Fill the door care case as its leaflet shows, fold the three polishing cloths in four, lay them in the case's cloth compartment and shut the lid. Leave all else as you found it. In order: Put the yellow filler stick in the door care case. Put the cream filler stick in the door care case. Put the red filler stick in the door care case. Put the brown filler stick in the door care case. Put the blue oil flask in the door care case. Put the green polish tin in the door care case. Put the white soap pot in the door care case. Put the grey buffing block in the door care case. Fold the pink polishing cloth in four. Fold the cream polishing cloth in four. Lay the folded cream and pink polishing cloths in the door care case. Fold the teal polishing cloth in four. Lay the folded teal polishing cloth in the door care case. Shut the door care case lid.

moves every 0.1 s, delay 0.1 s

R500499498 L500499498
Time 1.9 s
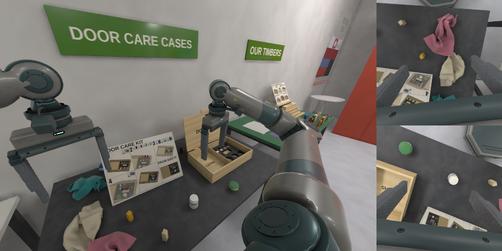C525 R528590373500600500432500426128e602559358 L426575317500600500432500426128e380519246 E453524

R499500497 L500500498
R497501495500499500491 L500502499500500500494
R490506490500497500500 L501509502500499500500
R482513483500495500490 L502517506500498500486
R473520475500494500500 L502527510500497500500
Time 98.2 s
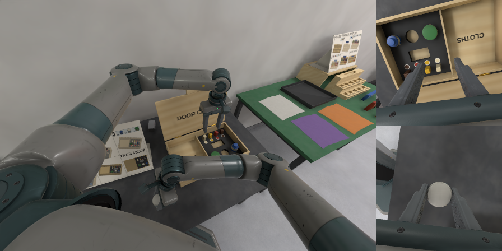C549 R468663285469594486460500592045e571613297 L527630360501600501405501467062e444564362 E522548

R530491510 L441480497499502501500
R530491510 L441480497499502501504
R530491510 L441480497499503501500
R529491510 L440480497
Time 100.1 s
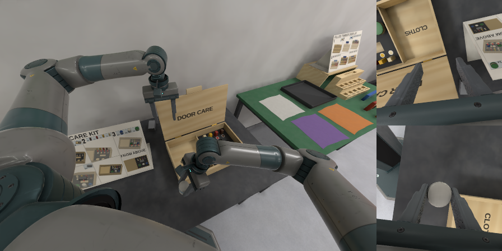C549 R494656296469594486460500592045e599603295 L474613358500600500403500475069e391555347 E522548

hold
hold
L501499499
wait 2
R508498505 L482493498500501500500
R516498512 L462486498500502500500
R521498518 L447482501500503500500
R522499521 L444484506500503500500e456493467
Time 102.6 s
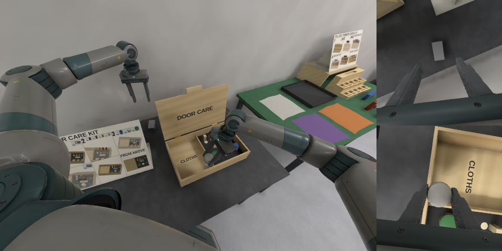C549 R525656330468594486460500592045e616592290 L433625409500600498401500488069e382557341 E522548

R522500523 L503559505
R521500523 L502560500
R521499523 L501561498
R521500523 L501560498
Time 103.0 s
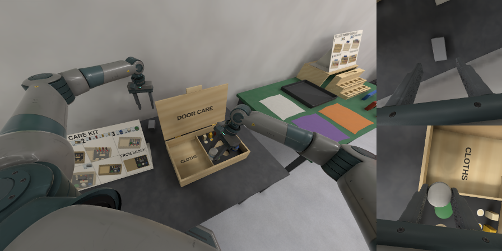C549 R532656339468594486460500592045e617591291 L434644413500600499401499488069e386565343 E522548

R519500521 L501557498
R517500518 L501551499
R512499512 L500537498
R508499507 L501522498
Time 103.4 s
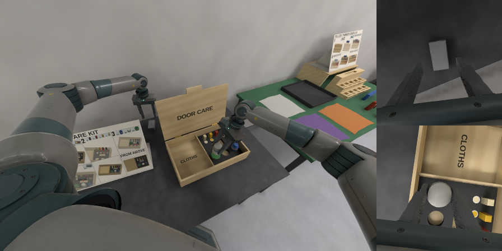C549 R539657346468594486460500592045e616589291 L434664413500600499401499488069e389573343 E522548

L500509498
L501503498
hold
hold
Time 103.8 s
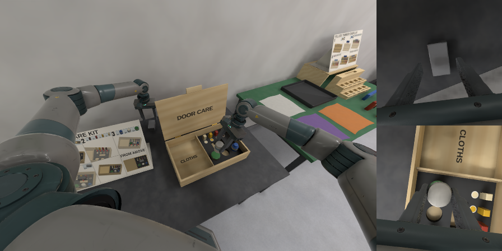C549 R540657348468594487460500592045e616589292 L434671412500600500401500488069e391576343 E522548

hold
R505500501 L500499499
R511503503 L500501499500501500497
R522506508 L500505498
R530510511 L500510498500500500496
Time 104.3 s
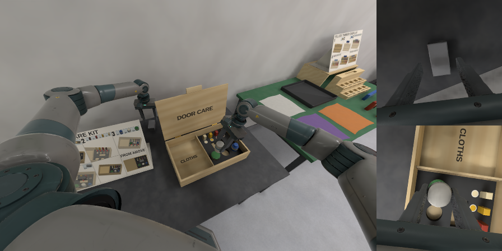C549 R542657349469594487460500592045e617589292 L434671413500600500401500489067e391576344 E522548

R534512513500501500500 L500513498
R532514512 L500515499500500500497
R524517508 L500515498
R514520504 L500515498501500500497
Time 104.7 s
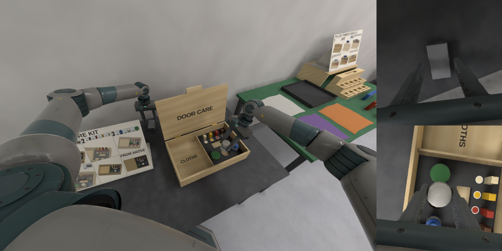C549 R552661354468594486461500592045e618589290 L433675412500600499401500489060e392578344 E522548

R506523501 L500514498
R502523500 L500513498
R501519499 L500510499
R501514499 L500506499
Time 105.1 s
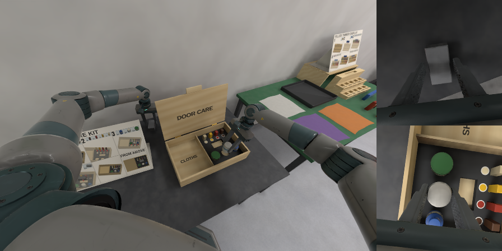C549 R555669355468594487461500592045e617593290 L433681412500600500401500489057e393581344 E522548

R500507499
hold
R500500498
hold
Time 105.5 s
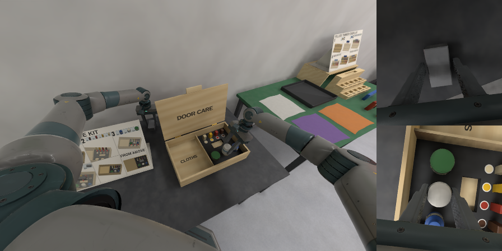C549 R555673355468594487461500592045e616595289 L433683412500600500401500489057e394582344 E522548

L501499499
hold
R501500499
R501502499500499500500
R501503498
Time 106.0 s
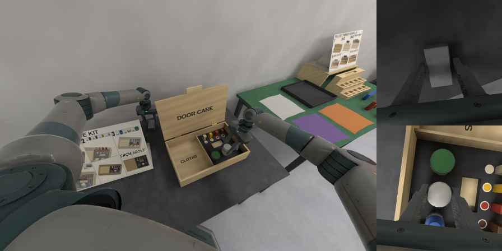C549 R555673355468594487461500592045e616595289 L433683412500600500401500489057e394582344 E522548

R501504498
R501504498
R501505499
R500505499
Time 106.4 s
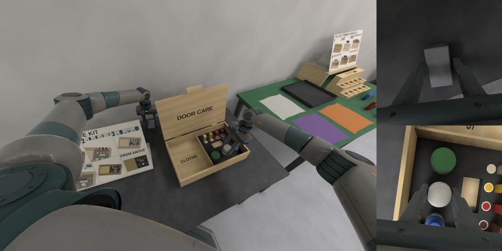C549 R556675355469594486460500592045e615595289 L433683412500600500401500489057e394582344 E522548

R500505499
R500505499
R501505498
R501505498
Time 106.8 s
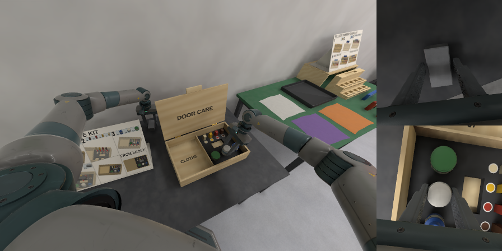C549 R555677355469594486460500592045e615596289 L433683412500600500401500489057e394582344 E522548

R501505499
R500504499
R500504499
R500503499
